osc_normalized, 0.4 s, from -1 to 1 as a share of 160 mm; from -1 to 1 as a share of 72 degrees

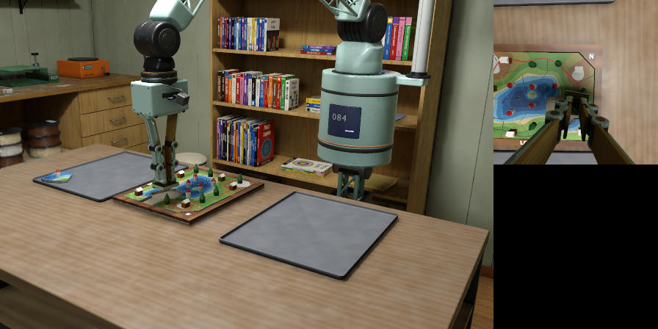R 923 -173 894, -2 1 -100, 99 -14 -2, 14. Camera 1838 663 1298, -81 -51 -29, -54 84 2

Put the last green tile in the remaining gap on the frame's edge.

[0.086, -0.143, -0.145, -0.002, -0.001, 0.076, 1.00]
